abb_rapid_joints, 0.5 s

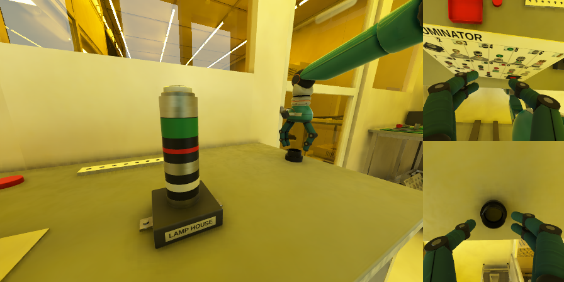R joints 100 77 -104 53 116 -75 -9, 545 -550 62, -1 -1 -100, 100 2 -1, 62, tips 0 -40 145, 12 38 146, -12 39 146. L joints 129 107 -77 125 -65 98 -41, 357 330 307, 24 0 -97, -1 -100 0, 52, tips 0 35 145, 12 -34 146, -12 -34 146. Torso joints 452. Base. Camera 191 -38 197, 89 -39 -22, -40 -91 0
T_ROB_R: MoveAbsJ [100.0,76.9,-104.5,52.8,116.2,-75.5,-8.9], vmax, fine, tool0;
T_ROB_R: g_MoveTo 61.8;
T_ROB_R: Set_thumb [0.0,-40.1,145.4];
T_ROB_R: Set_index [11.5,38.4,146.4];
T_ROB_R: Set_middle [-11.5,39.1,146.5];
T_ROB_L: MoveAbsJ [129.0,106.5,-76.8,125.0,-65.5,97.8,-41.4], vmax, fine, tool0;
T_ROB_L: g_MoveTo 51.7;
T_ROB_L: Set_thumb [0.0,35.1,144.9];
T_ROB_L: Set_index [11.5,-33.8,146.3];
T_ROB_L: Set_middle [-11.5,-33.7,146.1];
Set_torso [451.7];
Set_base [0.0,0.0,0.0];

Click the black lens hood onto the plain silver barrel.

T_ROB_R: MoveAbsJ [96.7,75.7,-103.7,52.3,116.4,-72.7,-9.1], vmax, fine, tool0;
T_ROB_R: g_MoveTo 61.6;
T_ROB_R: Set_thumb [0.0,-40.1,145.3];
T_ROB_R: Set_middle [-11.5,38.6,146.7];
T_ROB_L: g_MoveTo 52.3;
T_ROB_L: Set_thumb [0.0,35.4,144.7];
T_ROB_L: Set_index [11.5,-34.1,146.3];
T_ROB_L: Set_middle [-11.5,-34.0,146.1];
Set_base [0.1,-0.1,0.0];
